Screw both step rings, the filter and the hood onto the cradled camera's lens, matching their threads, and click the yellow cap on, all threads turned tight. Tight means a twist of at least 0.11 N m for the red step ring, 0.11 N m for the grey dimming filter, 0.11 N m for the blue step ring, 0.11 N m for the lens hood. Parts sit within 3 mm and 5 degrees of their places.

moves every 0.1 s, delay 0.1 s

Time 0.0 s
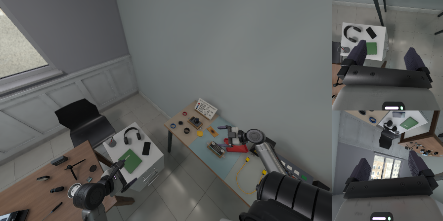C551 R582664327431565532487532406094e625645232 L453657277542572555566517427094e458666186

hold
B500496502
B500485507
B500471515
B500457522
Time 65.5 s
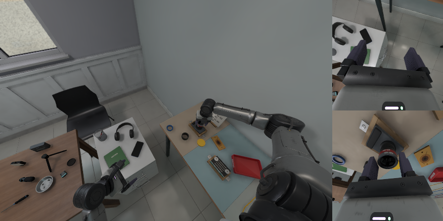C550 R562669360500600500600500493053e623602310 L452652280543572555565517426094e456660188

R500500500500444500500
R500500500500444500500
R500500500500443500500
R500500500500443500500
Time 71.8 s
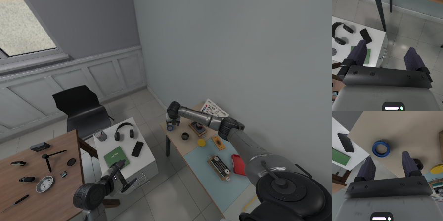C550 R509678362500600500599500517067e581624321 L452652280543572555565517426094e456660188

R492510500500468500500
R498504500501484500500
R500501500500494500500
hold
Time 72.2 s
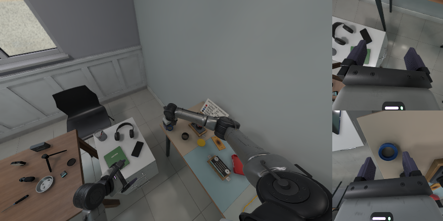C550 R506681362500600500584500554067e576624323 L452652280543572555565517426094e456660188

hold
R501503501500501500497
R501507501
R501513500
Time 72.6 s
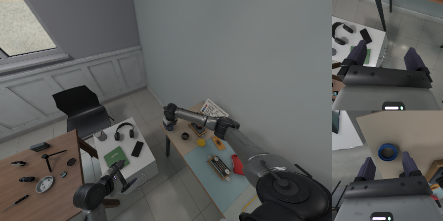C550 R506682363500600500584500554067e576624323 L452652280543572555565517426094e456660188

R500517500
R500516500500500500497
R500512500
R500506500501500500497
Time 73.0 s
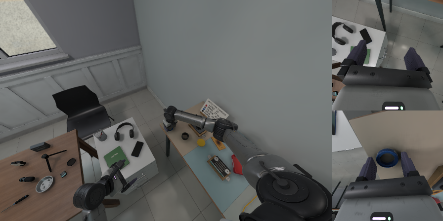C550 R506688363500600499584500554061e575626321 L452652280543572555565517426094e456660188

R500503500
R500501500500500501497
hold
R500499500500500500497
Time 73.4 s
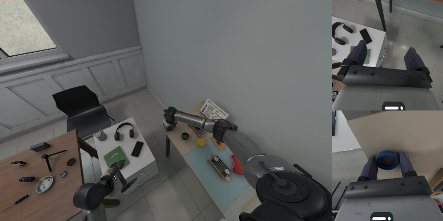C550 R506690363500600500584500554055e574627321 L452652280543572555565517426094e456660188

hold
R499500500500500500497
R500499500500497500500
R501494500500488500500
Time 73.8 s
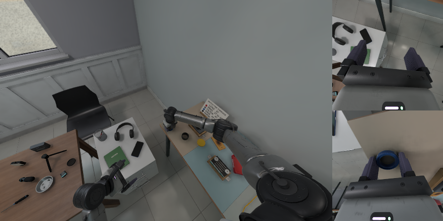C550 R506690363500600500584500554051e574627321 L452652280543572555565517426094e456660188

R505487500500477500500
R514476501500463500500e520480510
R524469500500453500500e531473511
R533468499500449500500e537471508
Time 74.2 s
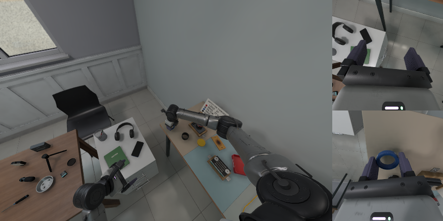C550 R510682363500600500555500584051e579623323 L452652280543572555565517426094e456660188

R538472498500448500500e540470504
R540477498500448500500
R542479499500448500500
R543480498500448500500
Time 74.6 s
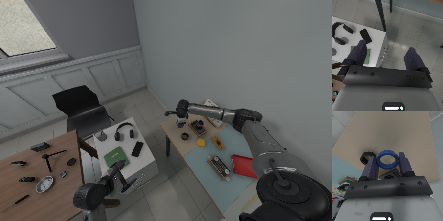C550 R526671362500600500481500598051e595610325 L452653280543572555565517426094e456660188

R544482498500448500500
R544485498500448500500
R544486499500448500500
R543488498500448499500
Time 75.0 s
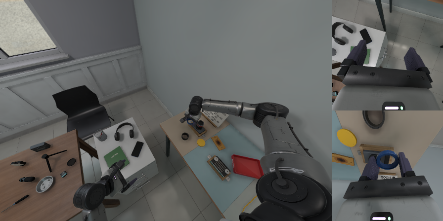C550 R545664361499600500418499558051e611596323 L452652280543572555565517426094e456660188

R539491498500448500500
R530496499500452500500
R520499500500458500500
R510501499500473500500
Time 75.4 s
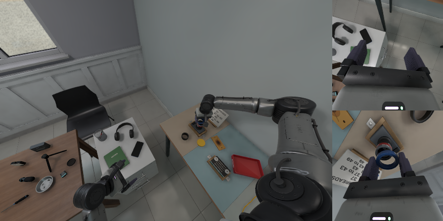C550 R560660360500600500401500489051e622584318 L452652280543572555565517426094e456660188

R504501500500486500500
hold
hold
R499500500500500500500
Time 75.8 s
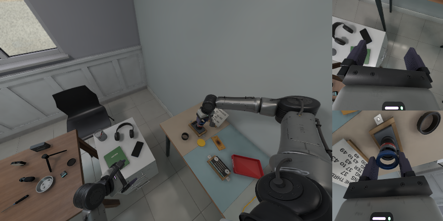C550 R562661360500600500405500470051e623582317 L452652280543572555565517426094e456660188

hold
R500501500500498500500
R500504500500492500500
R500508500500485500500
R499512500500482500500
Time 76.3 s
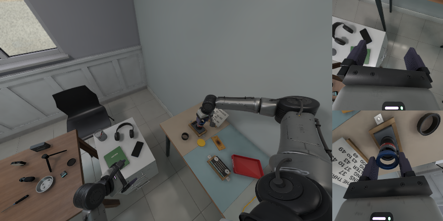C550 R562661360500600500406500465051e623582317 L452652280543572555565517426094e456660188

R500513500500483500500
R500509500500490500500
R500504500500502500500
R500502500500525500500
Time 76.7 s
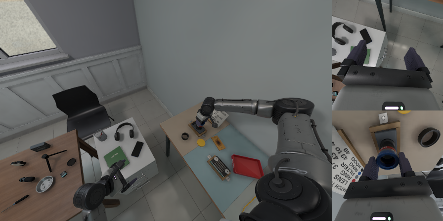C550 R561666360500600500416500445051e622585318 L452652280543572555565517426094e456660188

R501502500500546500500
R501502500500555500500
R501501500500557500500
R501501500500558499500
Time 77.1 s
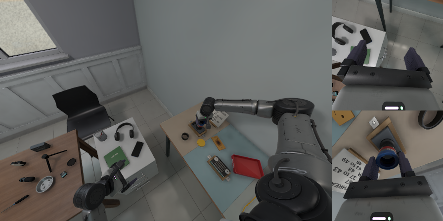C550 R561666360499600500400499496051e622585318 L452653280543572555565517426094e456660188

R500501500499558499500
R500501500500558500500
R500501500500558500500
R500501500500558500500
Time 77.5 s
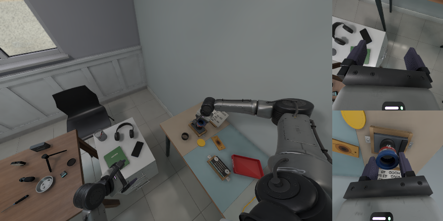C550 R562666360500600500430500572051e622585318 L452653280543572555565517426094e456660188

R500501500500558500500
R500501500500558500500
R500501500500557500500
R500501500500557500500e500497501
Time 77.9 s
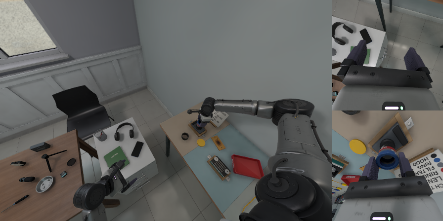C550 R562666360500600500507500600051e622586317 L452652280543572555565517426094e456660188

R500501500500558500500
R500501500500558500500
R499501500500557500500
R499501500500558500500
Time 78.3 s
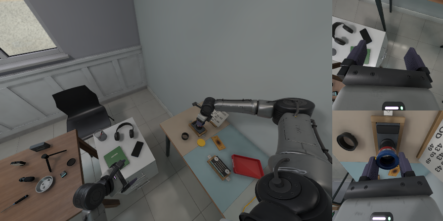C550 R562666360500600500579500562051e622585318 L452652280543572555565517426094e456660188

R500501500500558501500
R500501500500557501500
R500501500500557500500
R499501500500558500500
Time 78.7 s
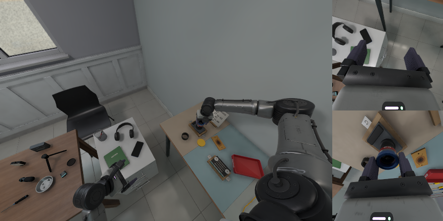C550 R562666360500600500599500483051e622585318 L452652280543572555565517426094e456660188

R500501500500558501500
R500501500500557501500
R500501500500557500500
R500501500500557500500
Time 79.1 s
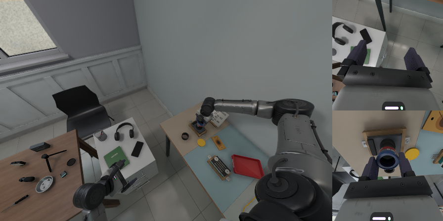C550 R561666360500600500553500415051e622586317 L452652280543572555565517426094e456660188

R500501500500552500500
R500501500500534500500
R500501500500516500500
R500501500500507500500
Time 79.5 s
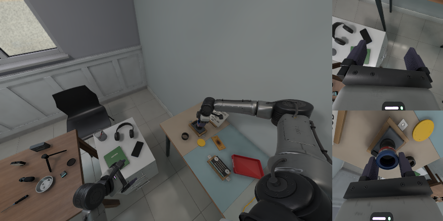C550 R561666360500600500485500401051e622586317 L452652280543572555565517426094e456660188

R500501500500505500500
R500501500500505500500
R500501500500505500500
R500501500500505500500
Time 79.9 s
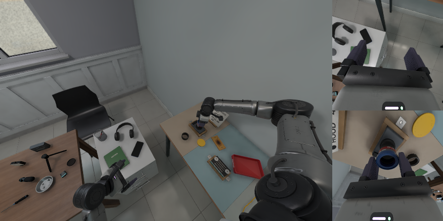C550 R561666360500600500475500403051e622586317 L452652280543572555565517426094e456660188

R500501500500505500500
R500501500500506500500
R497501500500505500500
R492501500500503501500e498517497
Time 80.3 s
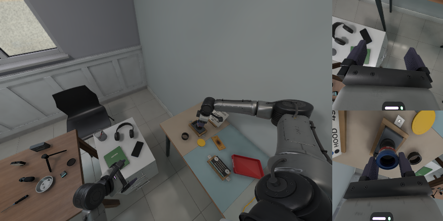C550 R561666360500600500467500406051e622586317 L452652280543572555565517426094e456660188

R493501499500503501500e501530490
R501503499500506500500e505536483
R502503500500506500500e503537482
R501502500500506501500e499537483
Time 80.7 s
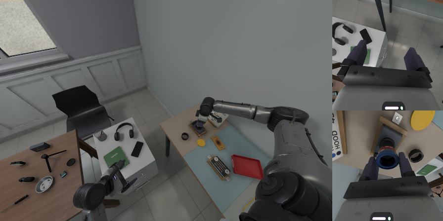C550 R560666360500600500460500408051e623596314 L452652280543572555565517426094e456660188

R501500500500506501500e497536483
R501500500500506500500e495533484
R501500500500505500500e493530487
R501500501500505500500e492527488
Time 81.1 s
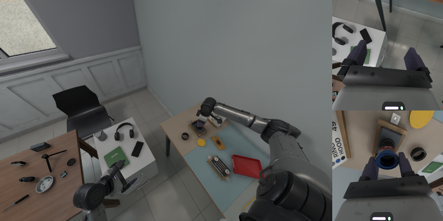C550 R561666360500600500452500412051e622611307 L452652280543572555565517426094e456660188

R501501500500505500507e493521490
Re496510495
hold
hold
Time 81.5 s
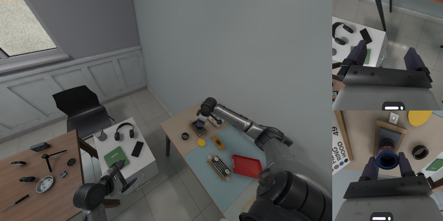C550 R561666360499600500446499416051e620619303 L452652280543572555565517426094e456660188

R500500500
hold
hold
hold
R500500500500477500500
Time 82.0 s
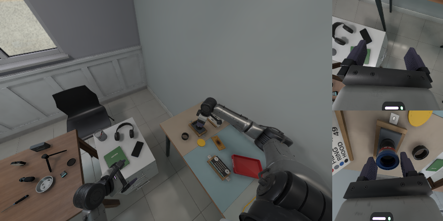C550 R561666360500600500447500415058e619619303 L452652280543572555565517426094e456660188

R500500500500453500500
R501499500501444500500
R500499500501444500500
R500500499500443500500
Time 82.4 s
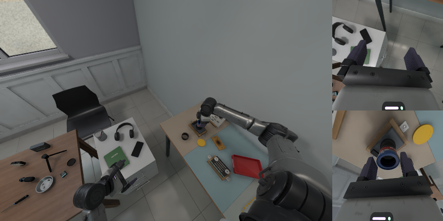C550 R562666360500600500508500400058e622613305 L452652280543572555565517426094e456660188

R500499500500444500500
R500499501500444500500
R500499500500443500500
R500500500500443500500
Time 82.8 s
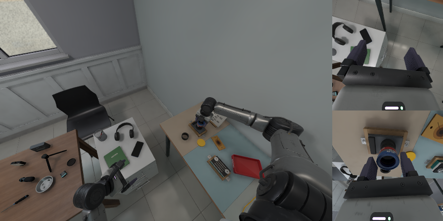C550 R561666360500600500579500439058e623606308 L452652280543572555565517426094e456660188

R500500500500443500500
R500500500500444500500
R500499500500444500500
R500500500500444500500
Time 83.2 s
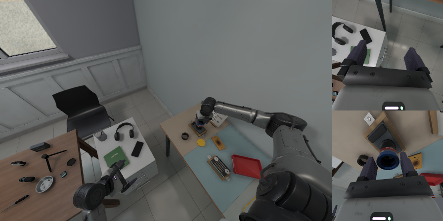C550 R561666360500600500598500518058e624601311 L452652280543572555565517426094e456660188

R500500500500443500500
R500500500500443500500
R500500500500443500500
R500500500500444500500
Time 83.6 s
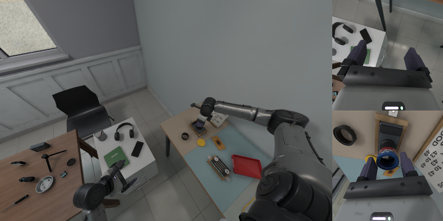C550 R561666360500600500552500585058e624597312 L452652280543572555565517426094e456660188

R500500500500444500500
R500500500500443500500
R500500500500443500500
R500500500500443500500
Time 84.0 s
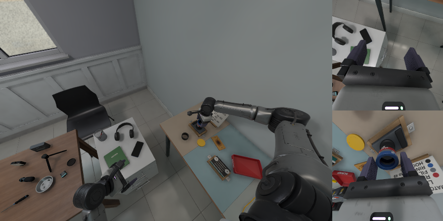C550 R562666360500600500471500596058e623595314 L452652280543572555565517426094e456660188

R500499500500444501500
R500500500500443501500
R500500500501443500500
R500500500501444500500
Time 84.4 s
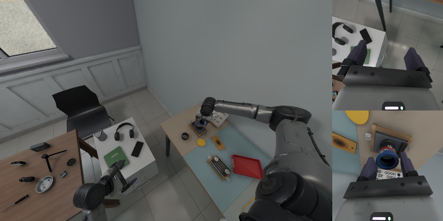C550 R562666360500600500410500543058e623593314 L452652280543572555565517426094e456660188

R500500500500444500500
R500500500500443500500
R500500500500447500500
R500500500500467500500
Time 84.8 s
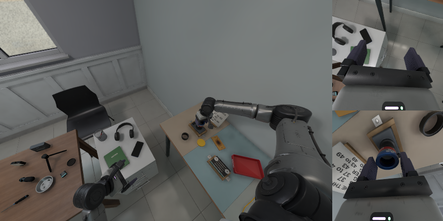C550 R561666360500600500408500462058e623591315 L452652280543572555565517426094e456660188

R500500500500488500500
hold
R500500500500500500497
hold
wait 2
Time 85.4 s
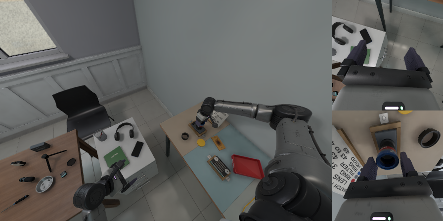C550 R562666360500600500417500444058e623591315 L452652280543572555565517426094e456660188

hold
R500500500500500500497
hold
R500500500500500500497
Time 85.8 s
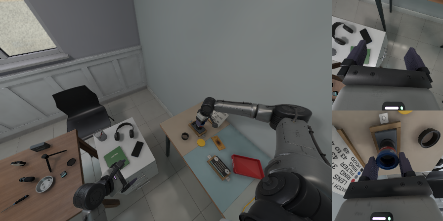C550 R562666360500600500417500444052e623591315 L452652280543572555565517426094e456660188

hold
R500500500500500500497
R500500500500504500500
R500500500500523500500
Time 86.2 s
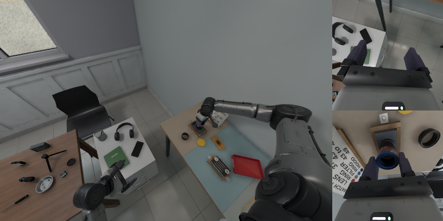C550 R562666360500600500417500445051e623591315 L452652280543572555565517426094e456660188

R500500500500544500500
R500500500500555500500
R500500500500557500500
R500500500500557500500
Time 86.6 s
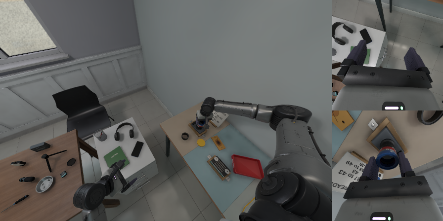C550 R562666360500600500400500506051e623592315 L452652280543572555565517426094e456660188

R500500500500556500500
R500500500500557500500
R500501500500557500500
R500500500500556500500
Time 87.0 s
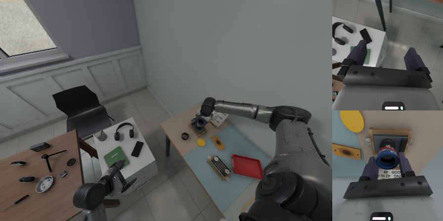C550 R562666360500600500437500578051e624593314 L452652280543572555565517426094e456660188

R500500500500557500500e500508497
R500500500500557500500
R500500500500557500500
R499500501500556501500
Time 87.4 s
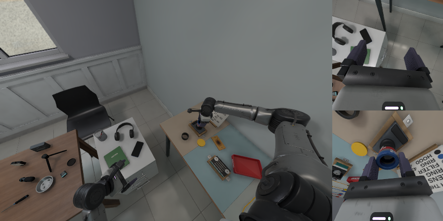C550 R562666360500600500516500599051e624595313 L452652280543572555565517426094e456660188

R500500500500556501500
R500500500500557500500
R500501500499557500500
R500500501499557500500
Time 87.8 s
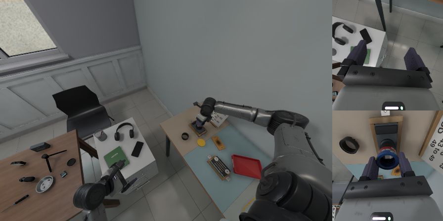C550 R562666360500600500584500554051e624598312 L452652280543572555565517426094e456660188

R500500501500556500500
R500501500500556500500
R500501500500557500500
R500501500500557500500
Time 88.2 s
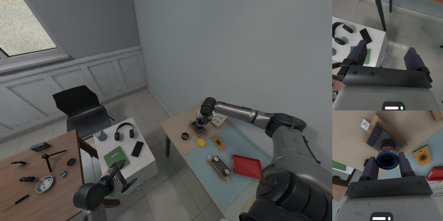C550 R562666360500600500597500474051e624601311 L452652280543572555565517426094e456660188

R500501500500557500500
R500501500500557500500
R500501500500556500500
R500501500500556500500
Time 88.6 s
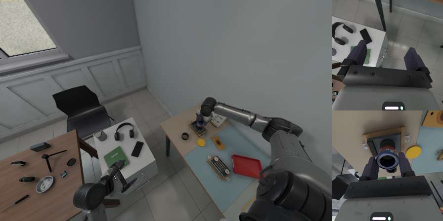C550 R561666360500600500545500411051e623607308 L452652280543572555565517426094e456660188

R500501500500557500500
R501500500500557500500
R501500500500553500507
R500501500500533500500
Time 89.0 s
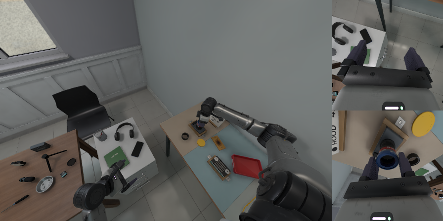C550 R562666360500600500464500407051e621615305 L452652280543572555565517426094e456660188

R500501500500512500500
hold
R500500500500500500500
hold
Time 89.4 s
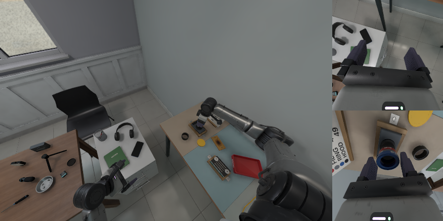C550 R562666360500600500446499416058e620618303 L452652280543572555565517426094e456660188

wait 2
R500500500500476500500
R500500500501453500500
R500499501501444500500
R500500500500444500500
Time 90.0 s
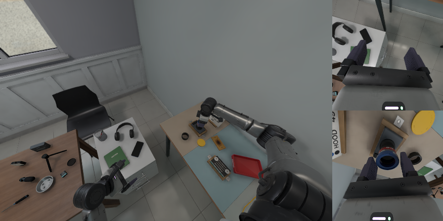C550 R562666360500600500477500403058e621615305 L452652280543572555565517426094e456660188

R500500500500444500500
R500500500500444500500
R500499500500443500500
R500499500500443500500
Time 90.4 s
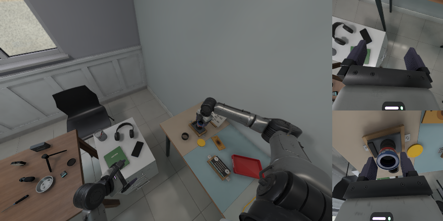C550 R562666360500600500557500418058e623607308 L452652280543572555565517426094e456660188

R500500500500443500500
R500500500500444500500
R500500500500444500500
R500500500500443500500
